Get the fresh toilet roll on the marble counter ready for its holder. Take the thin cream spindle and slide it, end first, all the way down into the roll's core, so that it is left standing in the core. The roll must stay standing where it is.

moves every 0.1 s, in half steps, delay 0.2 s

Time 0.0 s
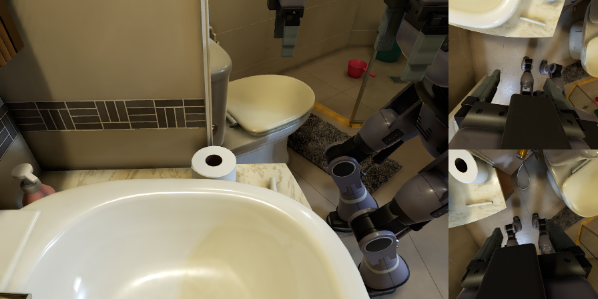C543 R539583431500600500498500600094e565539498 L572562365500600500499500600094e615503307

hold
R500504500 L500504500
R500516500e500516500 L500516500e500516500
R500534500e500534500 L500534500e500534500
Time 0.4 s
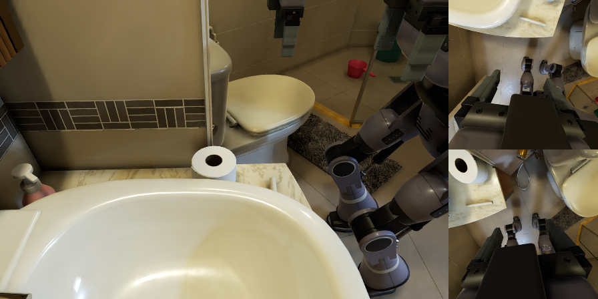C543 R539584431500600500498500600094e565539498 L572563365500600500499500600094e615503307

R500546500e500546500 L500546500e500544500
R500554500e499548502 L500554500e498546499
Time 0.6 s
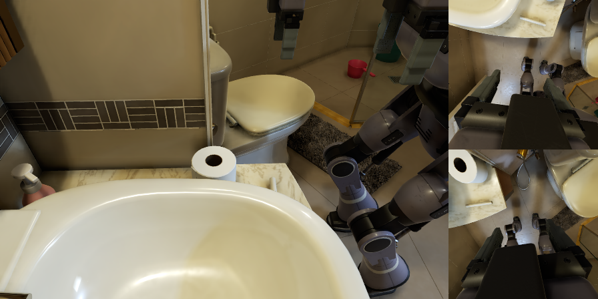C543 R539587431500600500498500600094e565543498 L572566365500600500499500600094e615507307

R500550500e500546500 L500550500e498544499
R500542500e500542500 L500542500e500542500
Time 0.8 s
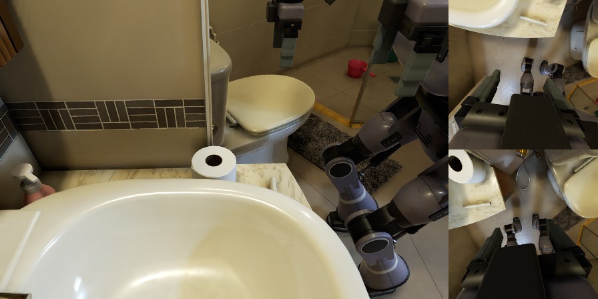C543 R539593431500600500498500600094e564548498 L572572365500600500499500600094e615512307

R500538500e500540500 L500538500e502540501
R500540500e500542500 L500540500e500542500
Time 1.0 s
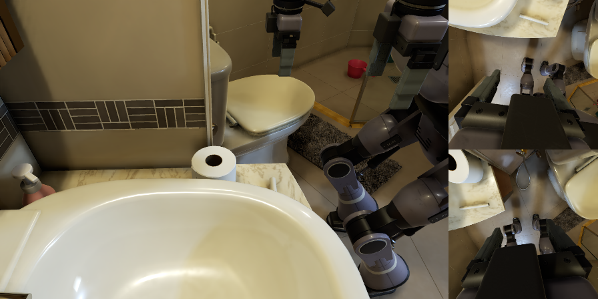C543 R539598431500600500498500600094e564553498 L572577365500600500499500600094e615516307

R500540500e500540500 L500540500e500542500
R500538500e500540500 L500538500e500542500
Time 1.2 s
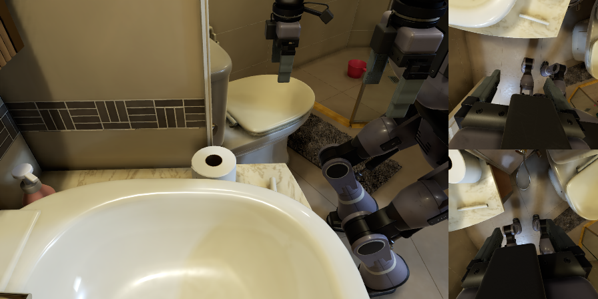C543 R539602431500600500498500600094e564557498 L572581365500600500499500600094e615521307

R500530500e500536500 L500530500e502540501
R500516500e501520498 L500514500e502524501
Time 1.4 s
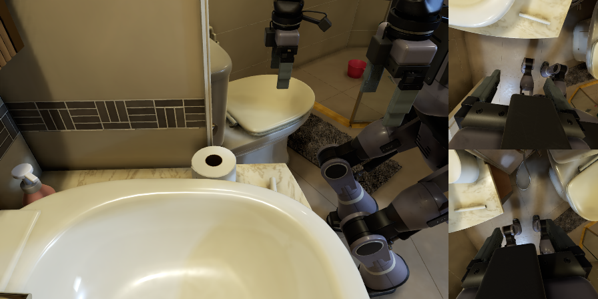C543 R539606431500600500498500600094e565562498 L572586365500600500499500600094e615525307

hold
R500498500 L500500500
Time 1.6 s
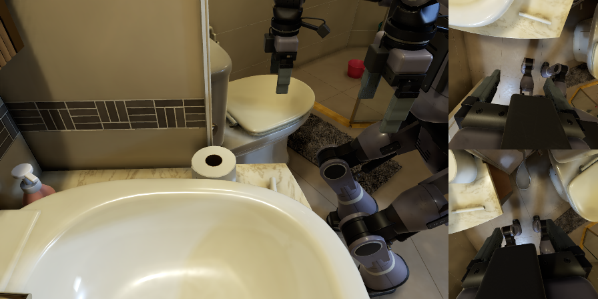C543 R539609431500600500499500600094e565564498 L572587365500600500499500600094e615529307

hold
hold
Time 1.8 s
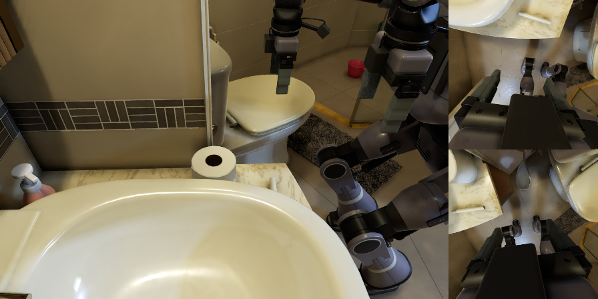C543 R539608431500600500498500600094e565564498 L572587365500600500499500600094e615528307

hold
R499504497498502499500
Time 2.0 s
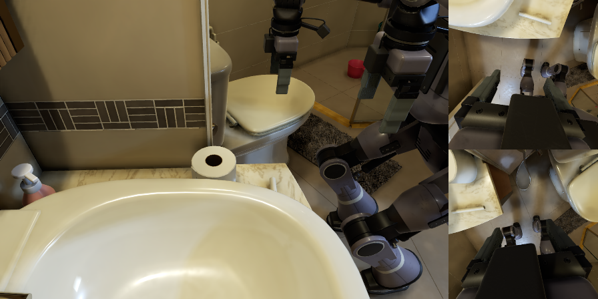C543 R539608431500600500498500600094e565564498 L572587365500600500499500600094e615528307

R499514487494510498500
R497526472489522498500
R495540456484534495500e497520483
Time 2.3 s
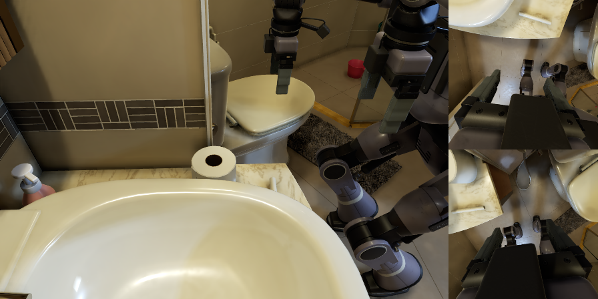C543 R539609430500600499500501600094e564565498 L572587365500600500499500600094e615529307

R495554442479546491500e498526484
R496564430474556488500e499534483
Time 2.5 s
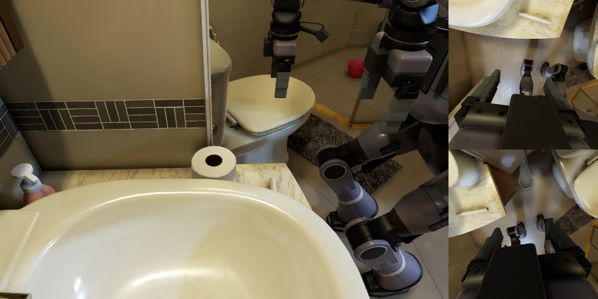C543 R539612427501600494510506599094e564567496 L572587365500600500499500600094e615529307

R494570422471566483500e498542474
R493572416468572479500e501546477
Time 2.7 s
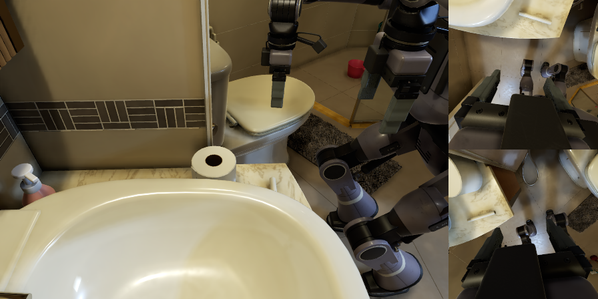C543 R538618420503599485529513595094e564571494 L572587365500600500499500600094e615529307

R494574415469576475500e503550473
R495570417468576472500e505548474
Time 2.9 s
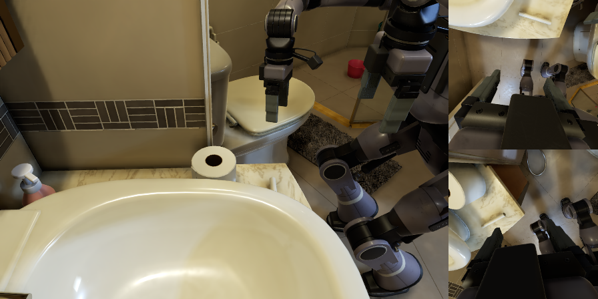C543 R537626411505596474552520583094e564576491 L572587365500600500499500600094e615529307

R494564422469574470500e507544476
R493560431472570470500e508544474
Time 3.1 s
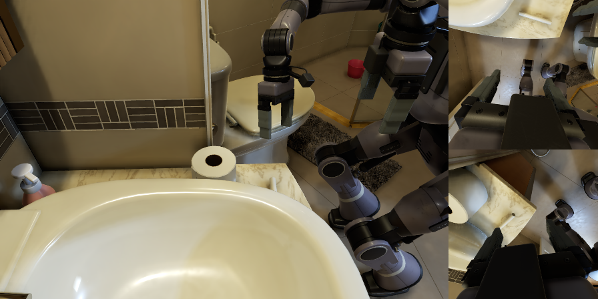C543 R537634402505592461575522562094e564581488 L572587365500600500499500600094e615528307

R494550441474562471500e509540479
R496542452477552473500e510534485
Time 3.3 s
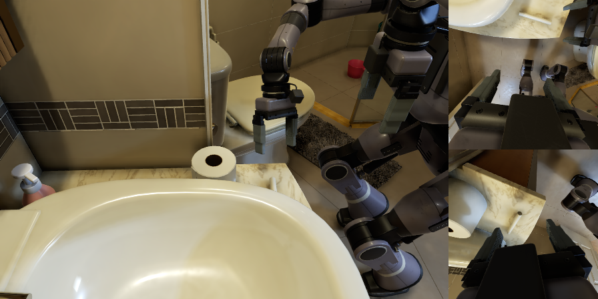C543 R536641394504587451591517537094e565585485 L572587365500600500499500600094e615529307

R498532463483542479500
R498522474487530484500
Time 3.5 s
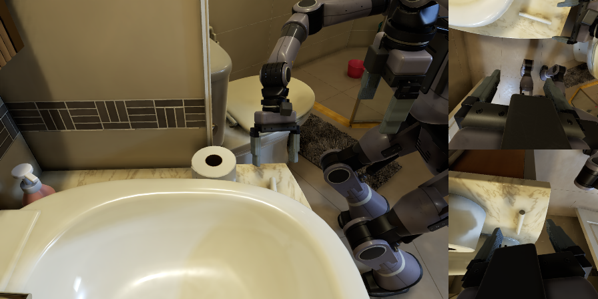C543 R535646388501582442598509515094e566589483 L572587365500600500499500600094e615529307

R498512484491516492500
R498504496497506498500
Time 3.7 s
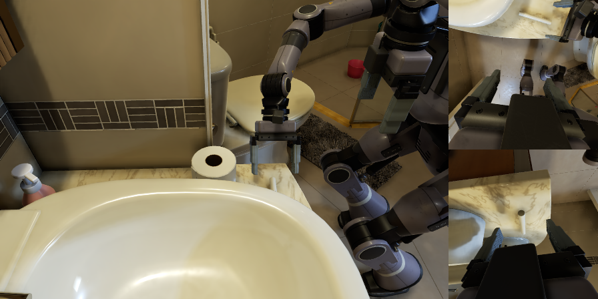C543 R535649384499578438600502501094e567592482 L572587365500600500499500600094e615529307

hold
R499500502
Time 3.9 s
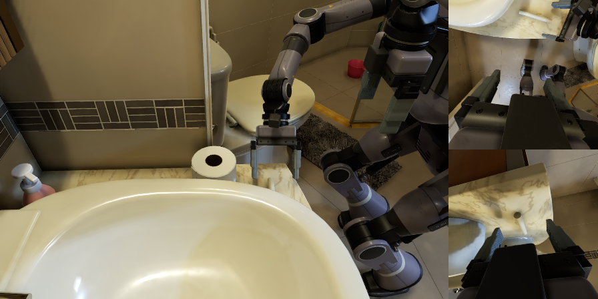C543 R535650383498576436600500496094e567592482 L572587365500600500499500600094e615529307

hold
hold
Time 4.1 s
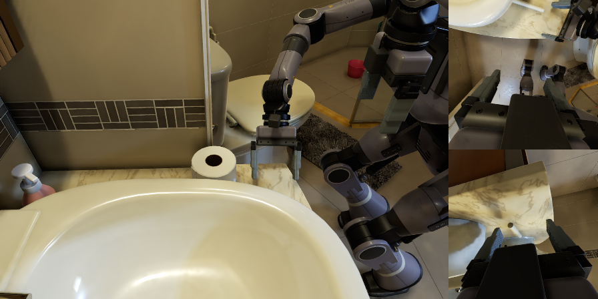C543 R535650383497577436600500496094e567592482 L572587365500600500499500600094e615529307

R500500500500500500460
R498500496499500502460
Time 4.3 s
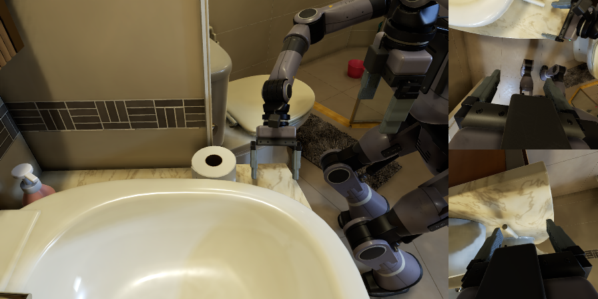C543 R535650383497577436600500496094e567592482 L572587365500600500499500600094e615529307

R494500491499500502460
R488500485497500505460
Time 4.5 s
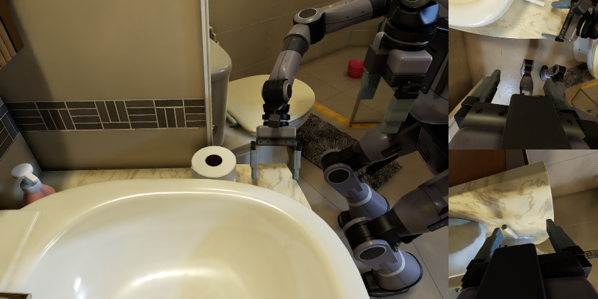C543 R534650383497577436600500496094e567592482 L572587365500600500499500600094e615529307

R485500478496500507484
R479500470495500511500
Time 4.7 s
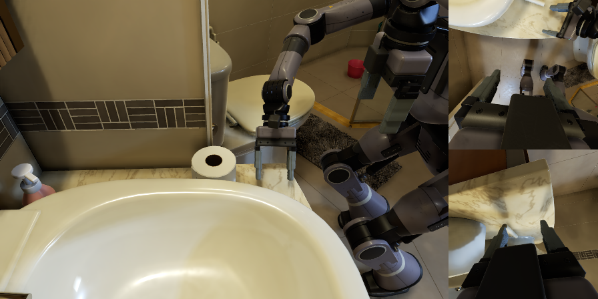C543 R534650382497576435600501496054e568593480 L572587365500600500499500600094e615529307

R474500464494500513500
R474502464492500512500
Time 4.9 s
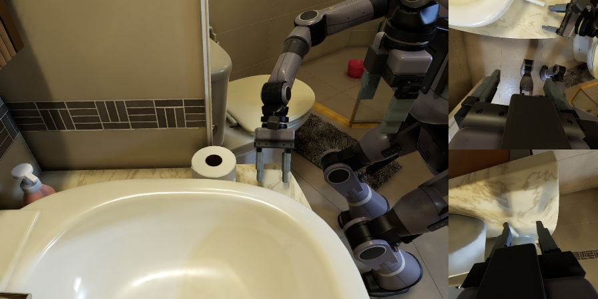C543 R532650380494575434600504496054e568593477 L572587365500600500499500600094e615529307

R476506467493502510500
R480514475496502507500
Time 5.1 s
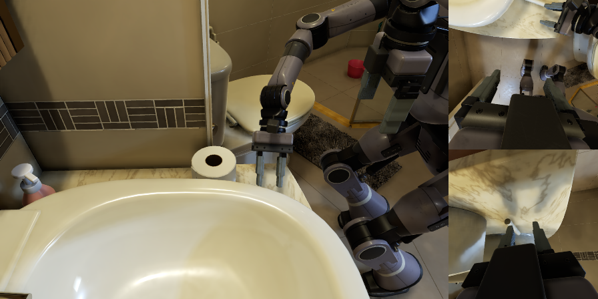C543 R529650376491573432600509496040e570595473 L572587365500600500499500600094e615529307

R487520484497500505500
R493522493
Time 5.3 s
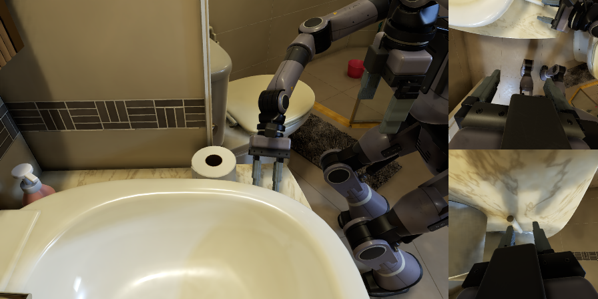C543 R526651372488571431599512495040e571596469 L572587365500600500499500600094e615529307

R498522496500500500460
R499514497
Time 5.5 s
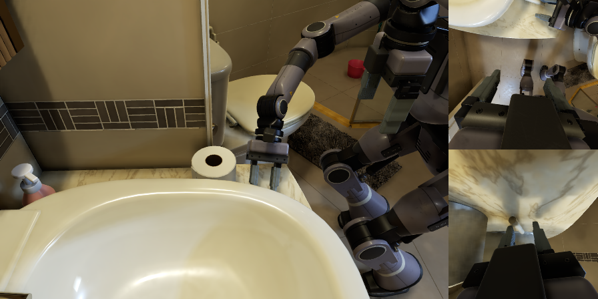C543 R525653371487570430599513495040e573598467 L572587365500600500499500600094e615529307

R500510500
hold
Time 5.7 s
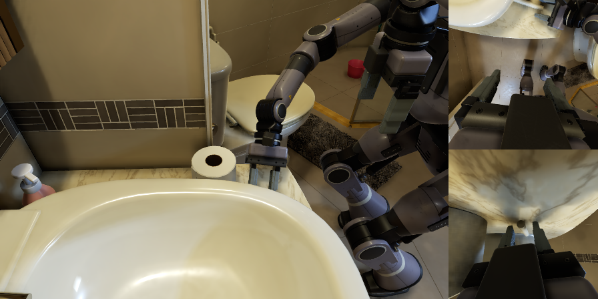C543 R525654371488570430599513495040e573598466 L572587365500600500499500600094e615529307

hold
R496508499501502503500
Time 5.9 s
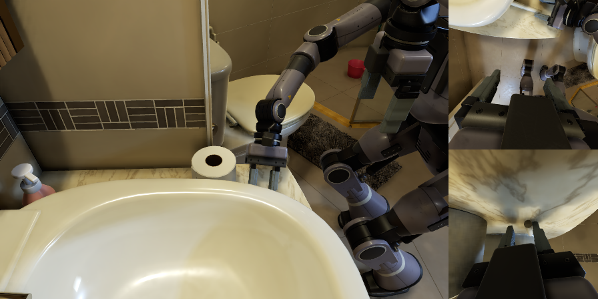C543 R525655371488570430599512495037e573599466 L572587365500600500499500600094e615529307

hold
hold
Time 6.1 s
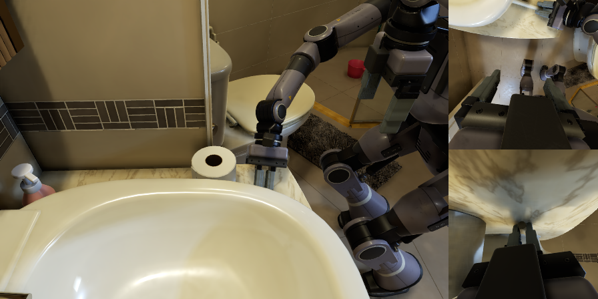C543 R525655371488570430599513495014e573599466 L572587365500600500499500600094e615529307

hold
R495502518504496505500
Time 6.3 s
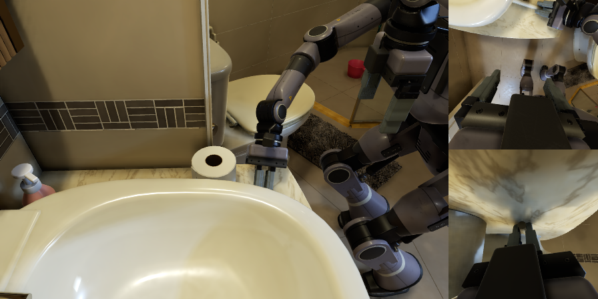C543 R525655371487570430599513495014e573599466 L572587365500600500499500600094e615529307

R494496539508490513500
R489486553512482518500
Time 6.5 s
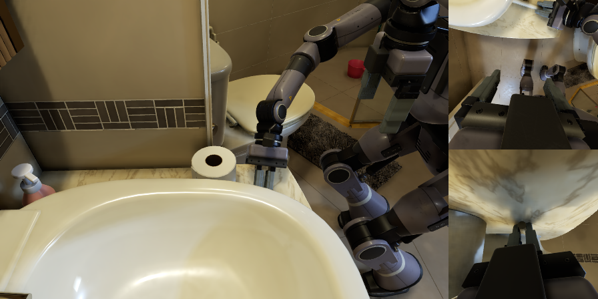C543 R525655371487570430599514496014e573598467 L572587365500600500499500600094e615529307

R487474549515478522500
R487470542515474524500
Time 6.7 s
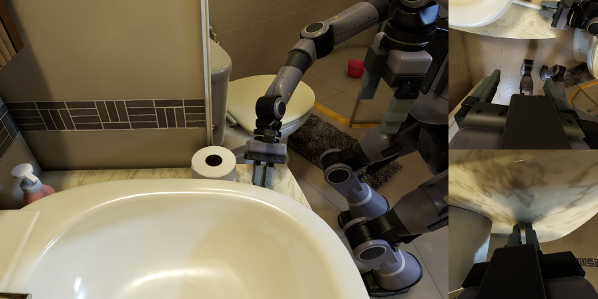C543 R524654377486572432598521503014e570597472 L572587365500600500499500600094e615529307

R486468536515474524500
R485466531516474523500
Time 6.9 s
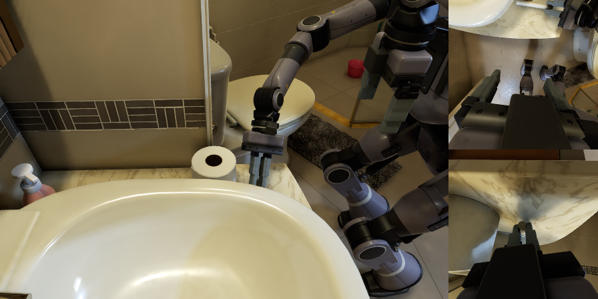C543 R523650382486575435595529513014e568593476 L572587365500600500499500600094e615529307

R485462526516474523500
R487460520515476524500
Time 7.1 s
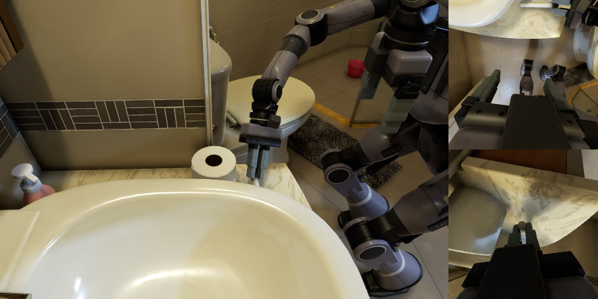C543 R521647385485577438590536524014e567590479 L572587365500600500499500600094e615529307

R485458519515476524500
R486454514515474524500
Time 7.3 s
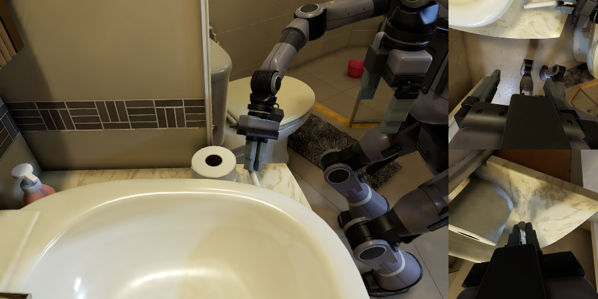C543 R519642388484579442584543534014e566586480 L572587365500600500499500600094e615529307

R487452513515474524500
R487450508515476524500
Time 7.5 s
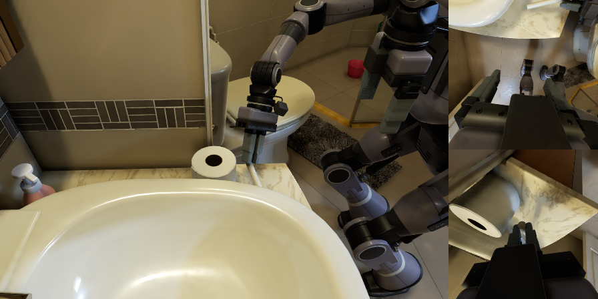C543 R518638389482581445576548545014e565582481 L572587365500600500499500600094e615529307

R487448506516476523500
R486448503516474523500
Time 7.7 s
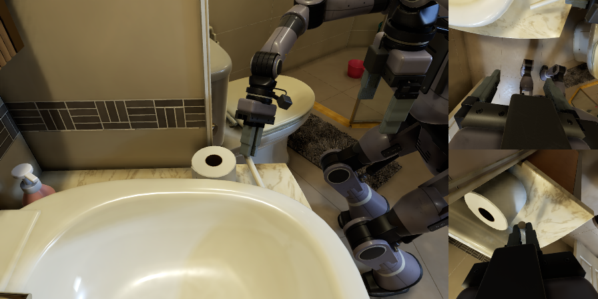C543 R517632390479582447566551554014e565578481 L572587365500600500499500600094e615529307

R487446501515474524500
R487448498515476524500
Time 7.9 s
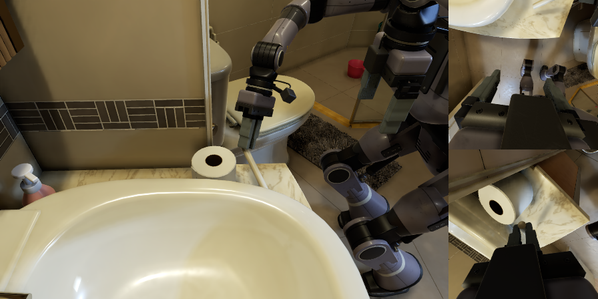C543 R515626391477584451556553563014e564574480 L572587365500600500499500600094e615529307

R486448496515476524500
R486448496515474524500
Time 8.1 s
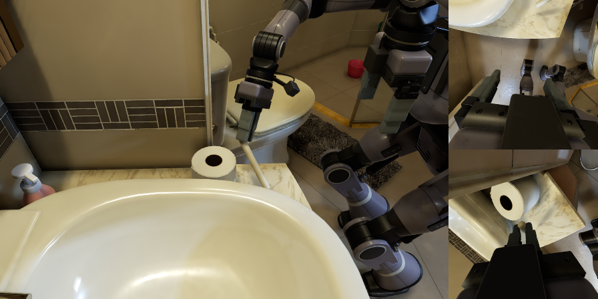C543 R514621391474584453545554571014e564571479 L572587365500600500499500600094e615529307

R487448494515474524500
R486452493515476524500
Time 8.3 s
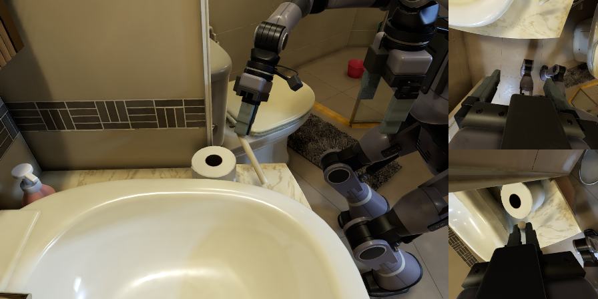C543 R512615390470584455533553578014e565567477 L572587365500600500499500600094e615529307

R484454492515476524500
R485458490515474524500
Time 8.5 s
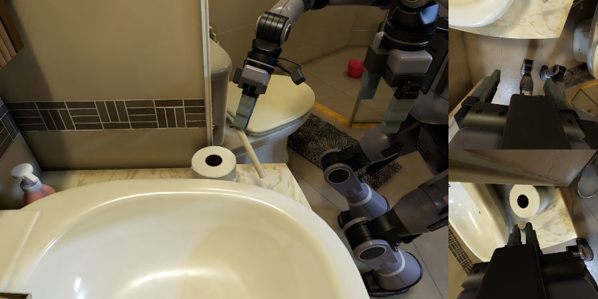C543 R511610390467584457521551584014e565564476 L572587365500600500499500600094e615529307

R485460490515474524500
R485466490515476524500
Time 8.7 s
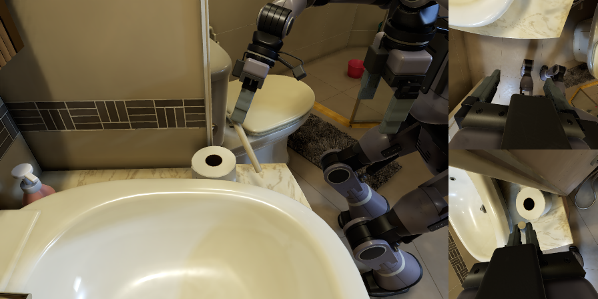C543 R509605389463583459508547588014e566561474 L572587365500600500499500600094e615529307

R483468489515476524500
R483474489515474524500
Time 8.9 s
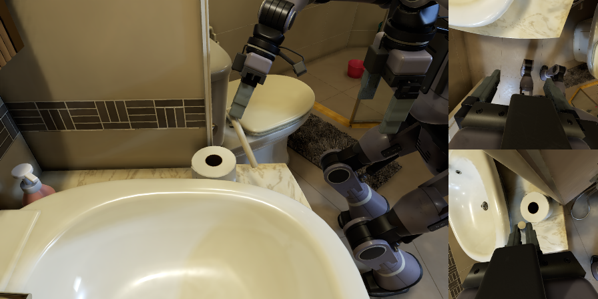C543 R508601387460582460496542591014e567559472 L572587365500600500499500600094e615529307

R484478492515474524500
R483482493514476526500
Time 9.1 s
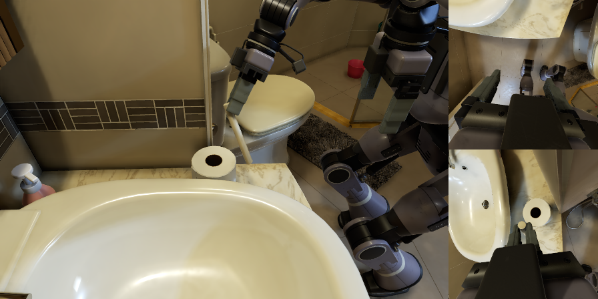C543 R506598386456581460483536592014e567558470 L572587365500600500499500600094e615529307

R484488492515476524500
R484494492515474524500
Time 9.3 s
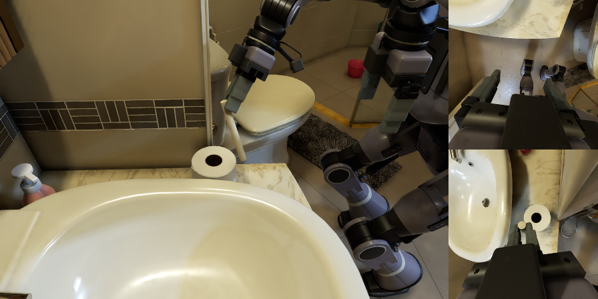C543 R504596386452578461471528592014e568557469 L572587365500600500499500600094e615529307

R483498493515474524500
R483502496515476524500
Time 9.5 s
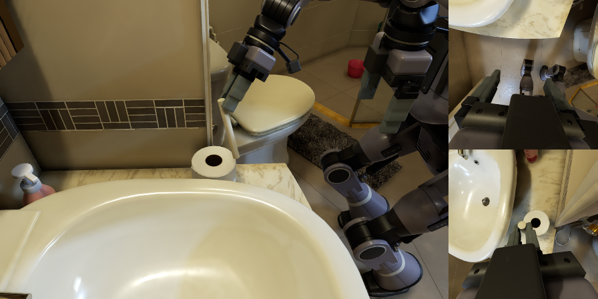C543 R502596385449576460460520590014e568557468 L572587365500600500499500600094e615529307

R486506496515476524500
R485510497511480519500
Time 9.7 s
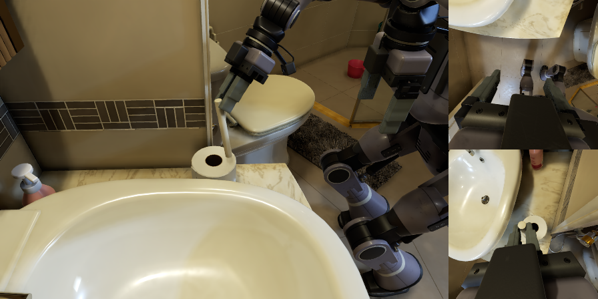C543 R501596384446574460451511586014e568557468 L572587365500600500499500600094e615529307

R483510503508488513500
R489506502504494505500
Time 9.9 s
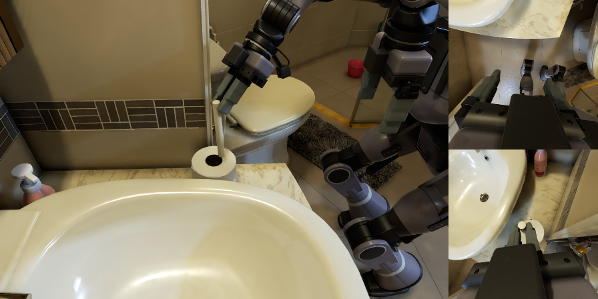C543 R499597384443571459444503583014e568558468 L572587365500600500499500600094e615529307

R497502501
R500500500500500500500
